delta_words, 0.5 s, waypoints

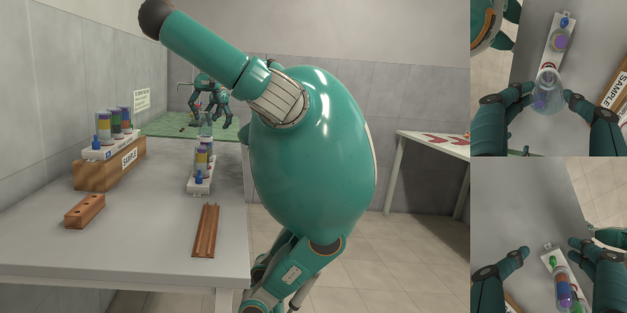R -60 233 1299, 0 100 0, 91 0 -40, 60, tips 0 -39 145, 12 38 147, -12 38 147. L -92 164 1052, 0 100 0, -97 0 -26, 42, tips 0 29 145, 12 -29 146, -12 -30 147. Base. Camera 386, 2 28 96, 100 -7 0

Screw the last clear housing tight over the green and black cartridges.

R tipaway 0 open 1t500500500i500500500m500501500 L down 40 close 15t500482495i500515497m500515497 B500500500
